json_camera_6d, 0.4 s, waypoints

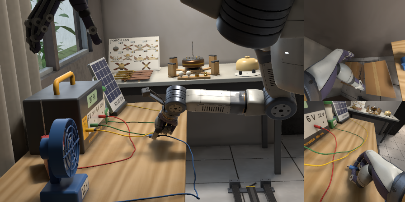R 6 134 1508, -39 87 29, 17 -24 96, 2, tips 17 34 106, 18 57 108, 6 45 64, -10 41 58, -21 41 52. L -158 -110 779, 7 97 23, 89 -16 42, 96, tips 15 12 123, 21 -106 124, 4 -106 125, -13 -107 122, -28 -104 102. Base. Camera 502, -7 -97 -23
{"right": {"position": [0.006, 0.134, 1.508], "rotation": [-0.904, -0.423, 0.058, 0.173, -0.238, 0.956], "gripper": 0.002, "thumb": [0.017, 0.034, 0.106], "index": [0.018, 0.057, 0.108], "middle": [0.006, 0.045, 0.064], "ring": [-0.010, 0.041, 0.058], "little": [-0.021, 0.041, 0.052]}, "left": {"position": [-0.158, -0.110, 0.779], "rotation": [-0.448, -0.181, 0.876, 0.892, -0.162, 0.423], "gripper": 0.096, "thumb": [0.015, 0.012, 0.123], "index": [0.021, -0.106, 0.124], "middle": [0.004, -0.106, 0.125], "ring": [-0.013, -0.107, 0.122], "little": [-0.028, -0.104, 0.102]}, "base": [0.000, 0.000, 0.000]}

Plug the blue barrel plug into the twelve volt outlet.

{"right": {"position": [-0.019, 0.071, 1.537], "rotation": [-0.907, -0.417, 0.058, 0.173, -0.244, 0.954], "gripper": 0.000, "thumb": [0.019, 0.041, 0.103], "index": [0.019, 0.051, 0.105], "middle": [0.006, 0.045, 0.064], "ring": [-0.010, 0.042, 0.056], "little": [-0.021, 0.042, 0.052]}, "left": {"position": [-0.158, -0.110, 0.779], "rotation": [-0.448, -0.181, 0.876, 0.892, -0.162, 0.423], "gripper": 0.096, "thumb": [0.015, 0.012, 0.123], "index": [0.021, -0.106, 0.124], "middle": [0.004, -0.106, 0.125], "ring": [-0.013, -0.107, 0.122], "little": [-0.028, -0.104, 0.102]}, "base": [0.000, 0.000, 0.000]}
